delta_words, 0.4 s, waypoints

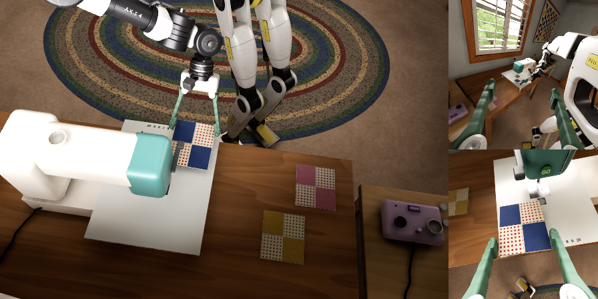R -53 856 572, -11 84 -53, -99 -2 16, 117. L 542 422 771, -87 26 -42, -45 -9 89, 124. Camera 985, 3 86 50, 100 -4 0

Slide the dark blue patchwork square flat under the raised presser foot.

R left 79 down 25 near 13 tipnear 9 ccw 2 close 9 L up 1 tipaway 0
